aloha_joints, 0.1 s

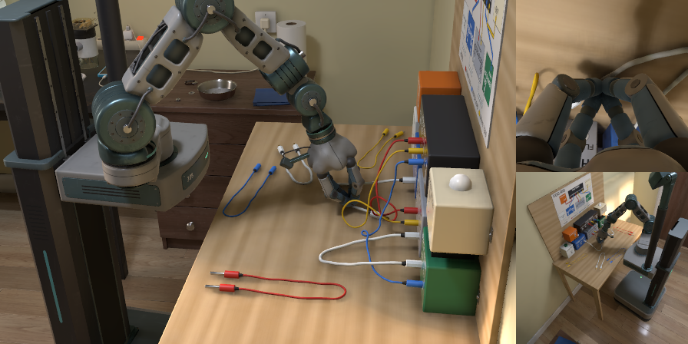R joints 73 -104 34 110 5 15 -32, 520 58 813, 34 10 -93, 43 87 25, 1, tips 0 -10 158, 11 0 159, 0 10 159, -11 0 160. Torso joints 560. Base. Camera 676 -1212 1551, -24 85 -47, 97 25 -5
[1.266, -1.819, 0.593, 1.928, 0.095, 0.266, -0.567, 0.01, 0.000, -0.010, 0.158, 0.011, 0.000, 0.159, 0.000, 0.010, 0.159, -0.011, 0.000, 0.160, 0.560, 0.000, 0.000, 0.000]

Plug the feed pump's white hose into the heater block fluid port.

[1.258, -1.812, 0.523, 1.930, 0.097, 0.336, -0.574, 0.22, 0.000, -0.027, 0.157, 0.029, 0.000, 0.158, 0.000, 0.029, 0.157, -0.028, 0.000, 0.158, 0.560, 0.000, 0.000, 0.000]
